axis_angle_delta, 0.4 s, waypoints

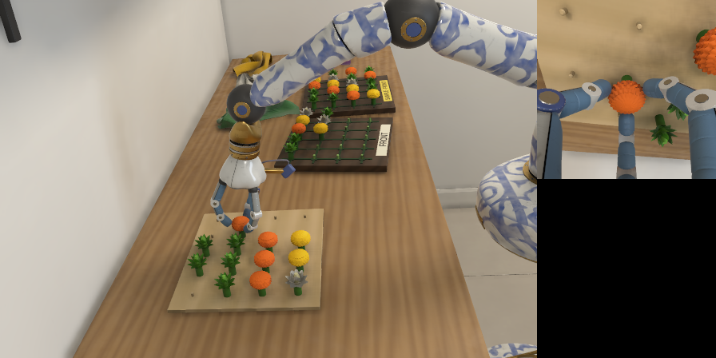R 698 27 48, 17 3 -98, 34 94 9, 37, tips 0 -26 146, 23 14 146, -22 13 146. Base. Camera 469 1045 663, 14 -88 -45, -99 -10 -11

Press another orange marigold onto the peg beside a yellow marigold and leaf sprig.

position: 0.0 0.0 0.1; gripper: 2.0; thumb: 0.0 0.2 0.0; index: -0.3 -0.2 0.0; middle: 0.4 -0.2 -0.1
base: 0.0 0.0 0.0
